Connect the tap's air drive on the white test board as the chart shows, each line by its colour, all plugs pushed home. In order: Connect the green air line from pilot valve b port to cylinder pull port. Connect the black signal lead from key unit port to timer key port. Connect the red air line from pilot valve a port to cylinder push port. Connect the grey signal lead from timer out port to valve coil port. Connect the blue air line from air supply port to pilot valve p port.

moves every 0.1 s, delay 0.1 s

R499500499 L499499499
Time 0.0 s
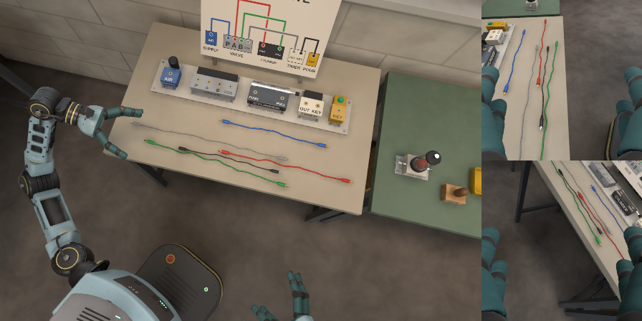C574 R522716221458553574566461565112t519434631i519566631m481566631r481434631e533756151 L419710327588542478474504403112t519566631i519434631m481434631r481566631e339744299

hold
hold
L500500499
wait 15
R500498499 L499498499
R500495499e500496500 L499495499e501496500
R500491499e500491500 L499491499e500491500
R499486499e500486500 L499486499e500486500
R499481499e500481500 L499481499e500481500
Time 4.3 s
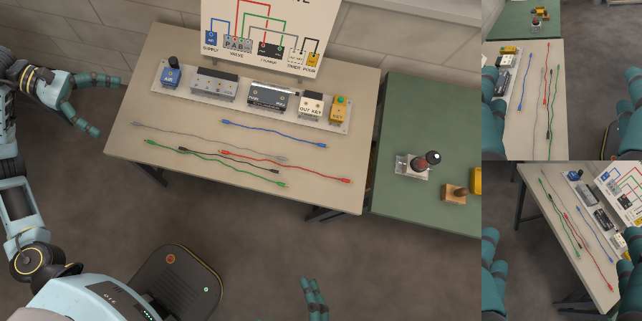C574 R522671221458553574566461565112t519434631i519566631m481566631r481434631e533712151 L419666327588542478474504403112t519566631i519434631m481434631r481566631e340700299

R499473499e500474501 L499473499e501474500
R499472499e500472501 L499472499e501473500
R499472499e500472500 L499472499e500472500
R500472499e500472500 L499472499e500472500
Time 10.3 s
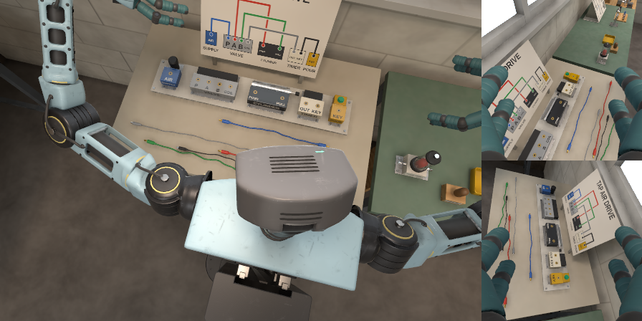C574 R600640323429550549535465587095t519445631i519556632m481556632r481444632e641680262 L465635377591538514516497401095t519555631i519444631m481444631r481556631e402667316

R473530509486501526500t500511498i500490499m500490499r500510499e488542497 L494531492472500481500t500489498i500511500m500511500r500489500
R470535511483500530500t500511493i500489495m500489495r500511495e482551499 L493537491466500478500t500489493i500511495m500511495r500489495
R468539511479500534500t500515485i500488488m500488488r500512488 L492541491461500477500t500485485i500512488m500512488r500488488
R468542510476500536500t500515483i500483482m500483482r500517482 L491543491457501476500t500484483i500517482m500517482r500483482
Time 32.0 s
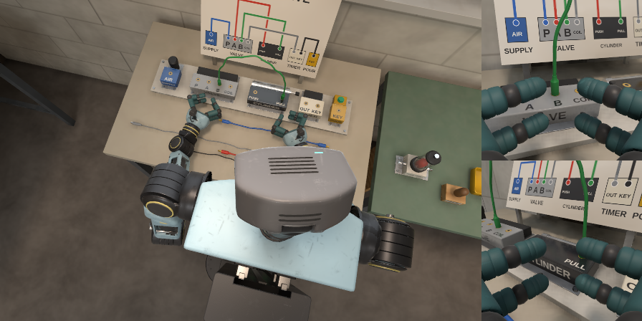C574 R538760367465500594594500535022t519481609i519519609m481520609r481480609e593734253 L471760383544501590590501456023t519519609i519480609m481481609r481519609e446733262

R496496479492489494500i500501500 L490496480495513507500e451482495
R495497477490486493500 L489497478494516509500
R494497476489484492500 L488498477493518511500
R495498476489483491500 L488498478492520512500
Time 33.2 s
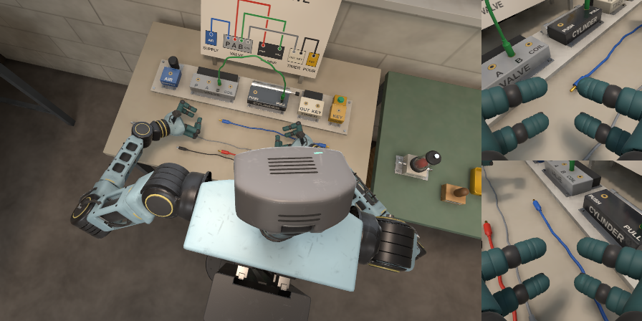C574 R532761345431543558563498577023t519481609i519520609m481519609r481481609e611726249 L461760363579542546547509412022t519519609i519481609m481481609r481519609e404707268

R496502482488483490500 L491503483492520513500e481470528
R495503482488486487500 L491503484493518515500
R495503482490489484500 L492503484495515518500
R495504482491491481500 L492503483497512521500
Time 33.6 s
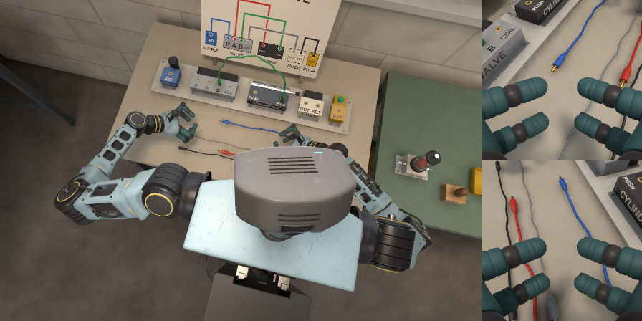C574 R531762339429559539549503587023t519481609i519520609m481519609r481481609e615723255 L458762357579556525526507404022t519519609i519481609m481481609r481519609e398698276

R495504482492493480500 L493504483498511522500e488468514
R495504482492494479500 L494504483498510523500e492475512
R496505483493494479500 L495505484498510523500e495483509
R495505484493494479500 L494505485499510523500e497487508
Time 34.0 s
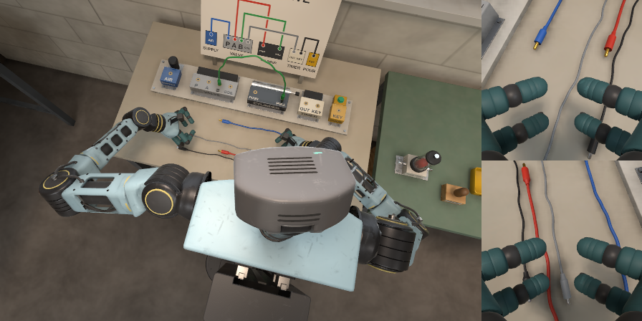C574 R529764333441576527542501591023t519481609i519520609m481519609r481481609e613724261 L455764352565575515512509401022t519519609i519481609m481481609r481519609e394688281

R495506484493494479500 L494506485499510523500e498491508
R495506484492494479500 L494507485499510523500e499493509
R495508484492494479500 L494507485499510523500e500495512
R495509484492494478500 L494508486499510523500e500494515
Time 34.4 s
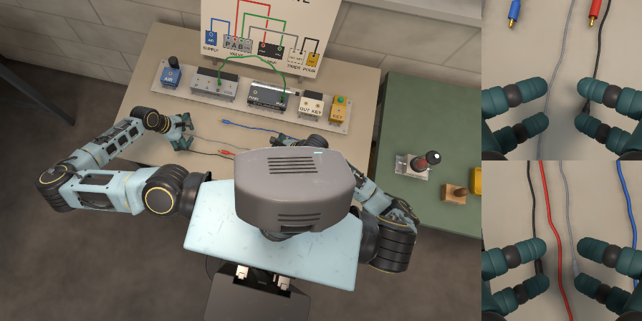C574 R528766328459589517536499593023t519481609i519520609m481519609r481481609e609725268 L453767347545589507499509400022t519519609i519481609m481481609r481519609e393685283

R495510485493494479500 L495509486499510523500e501489525
R495510486493494479500 L495511486499510523500e502484532
R496512486493494479500 L495512487499509523500e504494529
R496513487493495480500 L494513488499508521500
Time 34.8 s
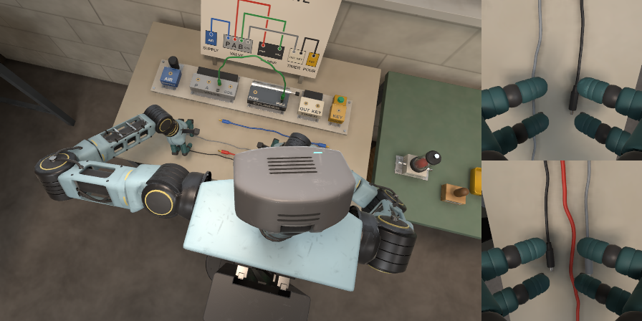C574 R526770323480598508529499596023t519481609i519520609m481519609r481481609e601726276 L450771342522598502486506401022t519519609i519481609m481481609r481519609e393682289

R497514489494495483500 L495513490499507519500
R497516491496497488500 L497516491499506513500
R498518493498498492500 L499517493499504508500
R499514495 L500514495500502504500
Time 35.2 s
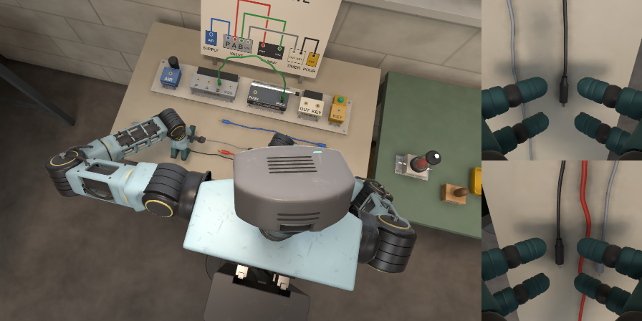C574 R525775320498600501525500597023t519481609i519520609m481519609r481481609e593726282 L448776339503600500477501403022t519519609i519481609m481481609r481519609e395687293

R500508497 L501508497
hold
hold
hold
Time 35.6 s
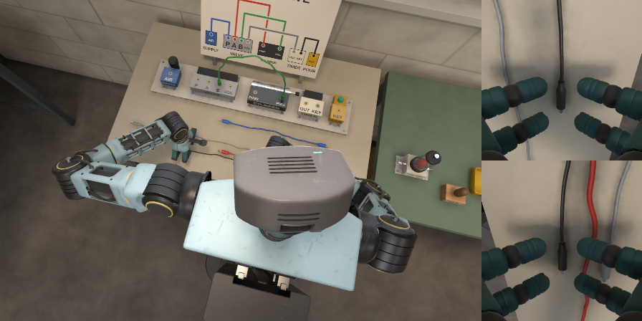C574 R525778319500600500524499597023t519481609i519520609m481519609r481481609e592727282 L448778339500600500476500403022t519519609i519481609m481481609r481519609e396692291

R502506499 L500505499
R502513499 L501511499
R503518499499499501500 L501516499500501501500
R502520499 L501518499
R502519499 L501518499
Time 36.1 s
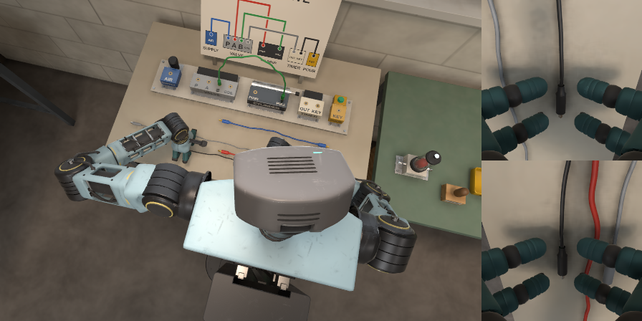C574 R526781319500600500524500597023t519481609i519520609m481519609r481481609e592727281 L448781339500600500476500403022t519519609i519481609m481481609r481519609e397695291

R501517498 L501516499
R501514498 L501513499
R500510498 L500510499
R500507499 L500507499500500500500
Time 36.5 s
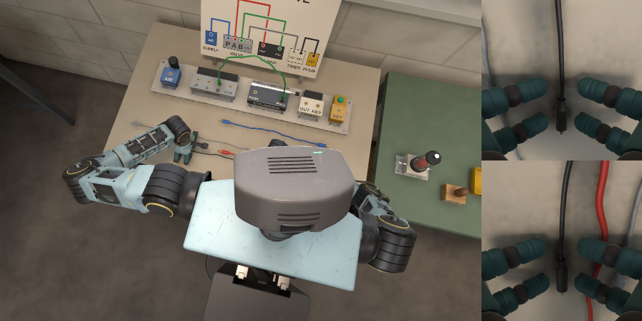C574 R526787319500600499523501597023t519481609i519520609m481519609r481481609e591728280 L448787339500600500475500403022t519519609i519481609m481481609r481519609e399700290

hold
hold
Rt500505501i500495501m500496501r500504501 Lt500495500i500504500m500505500r500495500
hold
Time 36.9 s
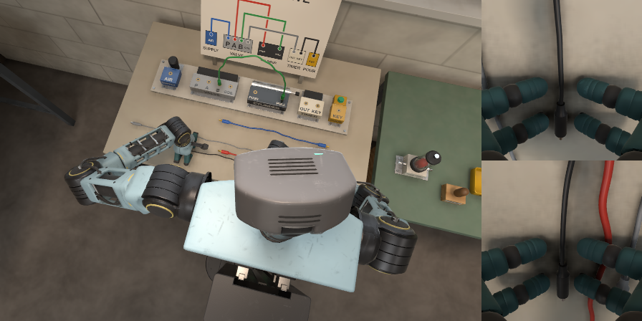C574 R526788319500600500523501597022t519481609i519519608m481519608r481481608e591728280 L448788339500600500475500403022t519519609i519481609m481481609r481519609e400701289

Rm500496501r500504501 Li500504501
Rt500505500i500495500m500496500r500505500 Lt500496501i500504501m500504501r500496501
Rt500505500i500495500m500496500r500505500 Lt500496501i500504501m500504501r500496501
Rt500505500i500495500m500496500 Lt500496501i500504501m500504501r500496501
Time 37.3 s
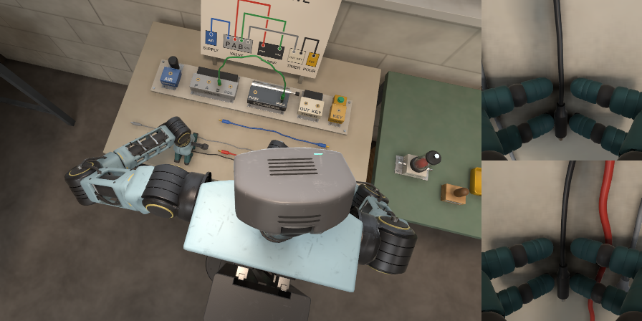C574 R526788319499600500523501597011t519487609i519514609m481514608r481486609e591728280 L448788339500600500475500403012t519514608i519486608m481486608r481514608e400701289

Rt500505501i500496501m500501501r500499501 Lt500496501i500504501m500499501r500501501
Rt500505501i500496501 Lt500495500i500505500
Rt500505501i500495501 Lt500495500i500505500m500499500r500501500
Rt500505500i500495500 Lt500495500i500505500
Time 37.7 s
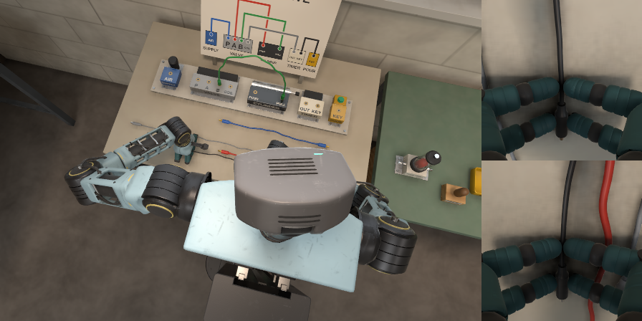C574 R526788319499600500523501597000t519493609i519509609m481513608r481488609e591728280 L448788339500600500475500403001t519508609i519491609m481487609r481512609e400701289

Rt500500499i500499499 Lt500495500
Rt500502498i500497498m500497499r500503499 Lt500499499i500501499m500502499r500498499
Rt500503497i500495496m500495497r500505497 Lt500498498i500504497m500505498r500495498
Ri500495497 Li500505497
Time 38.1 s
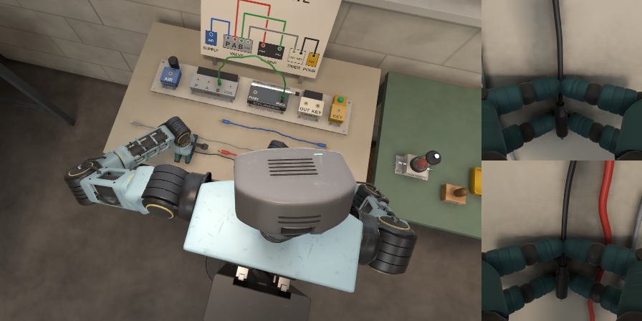C574 R526788319499600500523500597000t519494609i519508609m481513609r481487609e591728280 L448788339500600500475500403000t519506609i519492609m481487609r481513609e400701289

R502501499m500496498 L500501499
R502498499 L500497499
R502494499 L500494499
R501490499 L501489499
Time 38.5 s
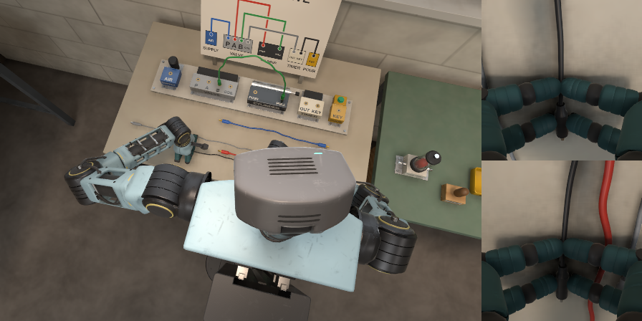C574 R526788319499600500523501597000t519494609i519508609m481512608r481489608e591728280 L448788339500600500475500403000t519506609i519492609m481488609r481512608e400701289

R501486499 L501486499t500497498
R501484499 L501483498
R500482499 L500483499
R500487499 L501487499
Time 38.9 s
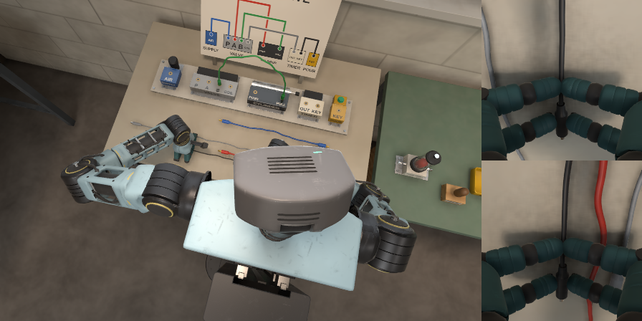C574 R526785319499600500523500597000t519494609i519508609m481512608r481489608e592728280 L448785339500600500475500403000t519506609i519492609m481488609r481512609e399698290

R500492499
L501497499
hold
hold
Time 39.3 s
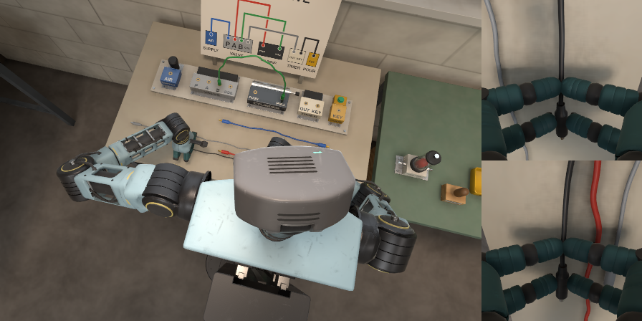C574 R526781319500600500523501597000t519494609i519508609m481512608r481489608e592727280 L448781339500600500475500403000t519506609i519492609m481488609r481512609e398695291

hold
R501490500504500499500t500504497i500494496m500495497r500505497 L500489500504500499500t500496497i500506496m500506496r500495496
R501480501508500498500t500505497i500493496r500506497 L500480501508500498500r500494496
R501473503513500497500e505495505 L500472503513500497500i500507495
R501471506516500496500m500495497 L503471506516500497500
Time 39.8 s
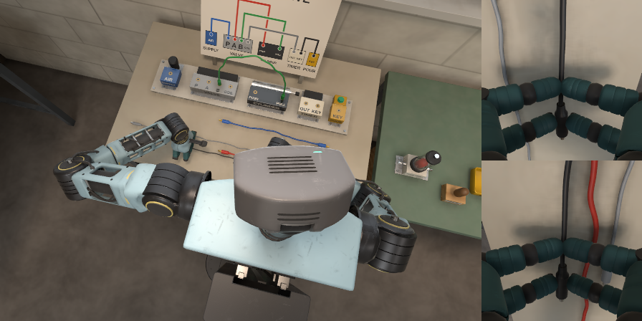C574 R526779320500600503523497597000t519494609i519508609m481512608r481489608e592727281 L448779339500600503476503403000t519506609i519492609m481489609r481511608e396692291

R502473510517500496500e503496505 L508472509517501496500e502419544
R502475513518500495500e502495508 L511475512517501495500
R503478518516500496500 L512478515515501494500
R502481519514500496500 L509481515513500495500
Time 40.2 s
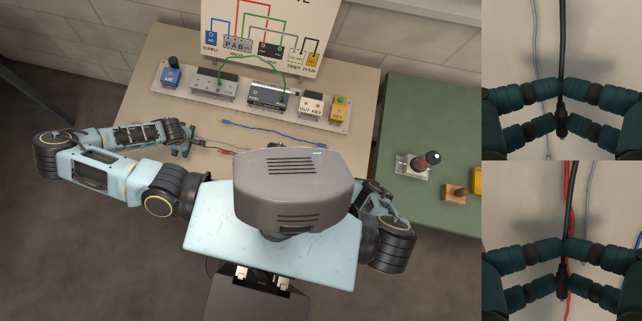C574 R526770323505598521523479595000t519495609i519508609m481512608r481489608e594726282 L449770343504598522476522406000t519506609i519493609m481489609r481511608e395669302

R501487514509500498500 L506487511
R500493507 L503492506
L501497502502500500500
R501499500501500500500
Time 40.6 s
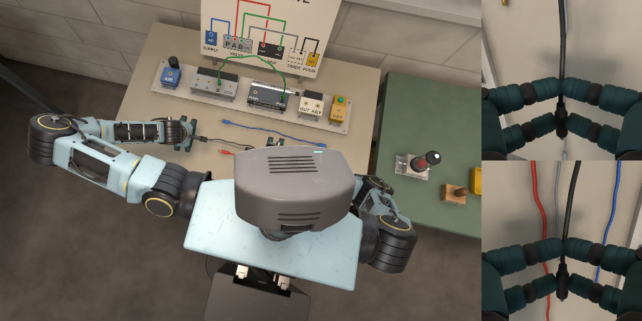C574 R527765328508594532522467592000t519495609i519508609m481512608r481489608e594724285 L452765347508594532477533409000t519506609i519493609m481489609r481511608e396662305

hold
L501499499
B499496500
B496486500
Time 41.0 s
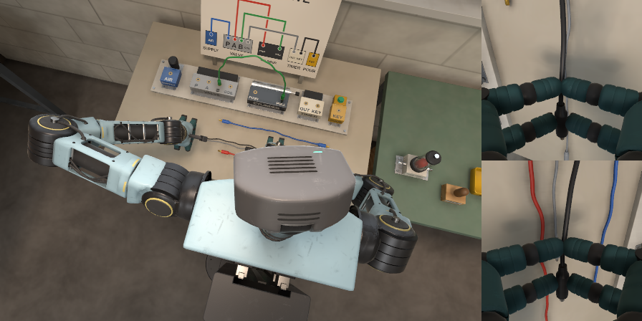C574 R527765329508594533522466592000t519495609i519508609m481512608r481489608e594724285 L452765348508594533477534409000t519506609i519493609m481489609r481511608e396662305

B493476500
B492475500
B495485500
hold
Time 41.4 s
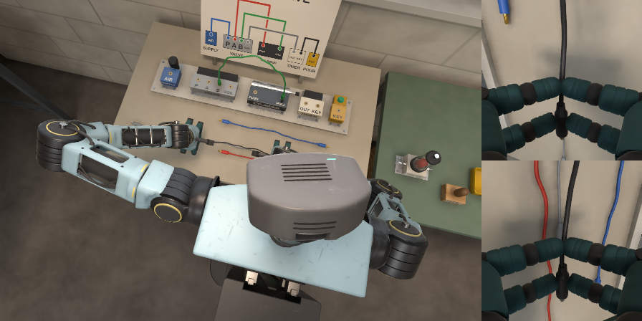C574 R534765325508594533522466591000t519495609i519508609m481512608r481489608e601724281 L459765344508594533477534409000t519506609i519493609m481489609r481511608e403663300

hold
hold
hold
hold
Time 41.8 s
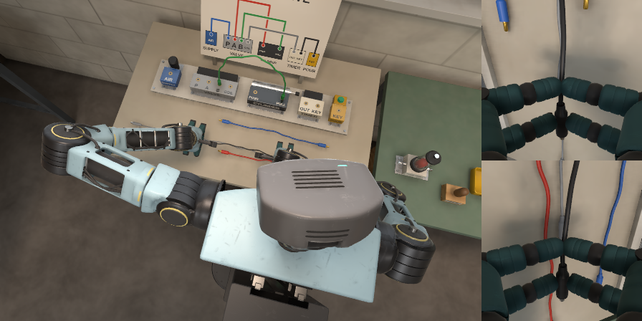C574 R534765324508594533522466592000t519495609i519508609m481512608r481489608e602724280 L459766343508594533477534409000t519506609i519493609m481489609r481511608e404662300

hold
hold
hold
hold
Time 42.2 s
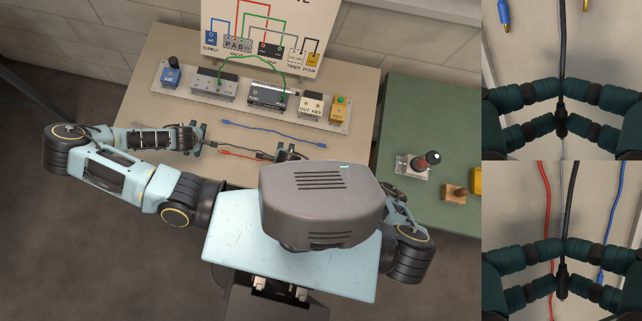C574 R535765324508594533522466591000t519495609i519508609m481512608r481489608e602724280 L460765343508594533477534409000t519506609i519493609m481489609r481511608e404662300

hold
hold
hold
hold
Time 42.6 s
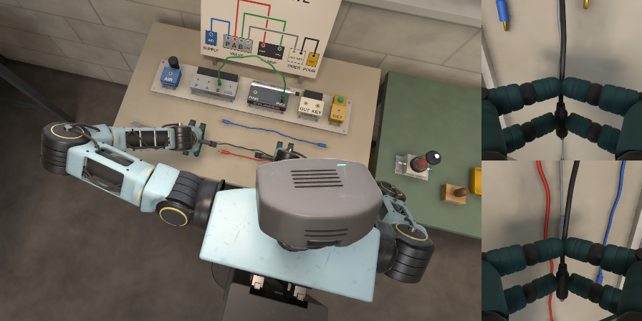C574 R535765324508594533522466592000t519495609i519508609m481512608r481489608e602724280 L459765343508594533477534409000t519506609i519493609m481489609r481511608e404662300

hold
R503497502502501502500 L505497501501499497500
R507494504504503503500 L512494503502497494500
R513492509508505506500 L524492506503495490500
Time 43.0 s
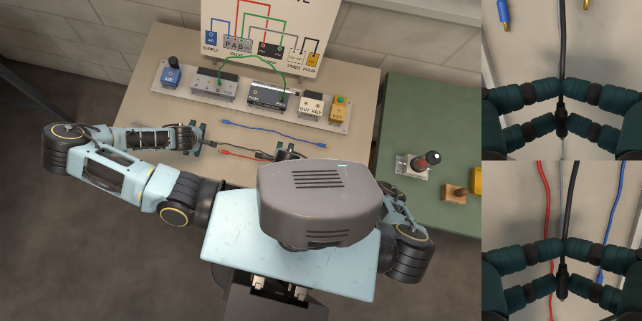C574 R535765324508594533522466591000t519495609i519508609m481512608r481489608e602724280 L460765343508594533477534409000t519506609i519493609m481489609r481511608e404662300

R519492513510507507500 L536491508504493487500
R525493519513509509500 L547491512505492484500
R530493522514510510500 L555492515506491482500
R533494524515510511500 L561493517507491481500
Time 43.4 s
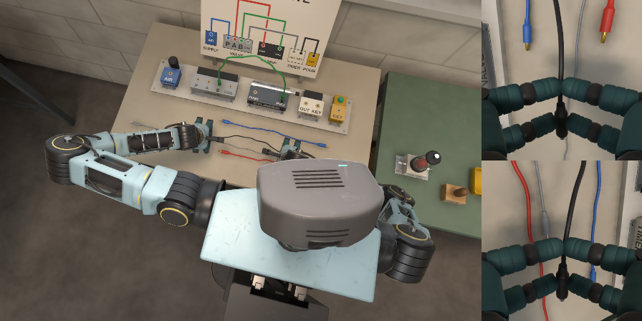C574 R540762329503591542531459586000t519495609i519508609m481512608r481489608e608723277 L470763346518591537488540409000t519506609i519493609m481489609r481511608e402673294

R535494526515510511500 L566493517507491481500
R536495526515509511500 L569493518507491481500
R537496527514509510500i500493495e529488481 L570494518507491481500
R537496526514509511500e528487481 L569494518507491481500
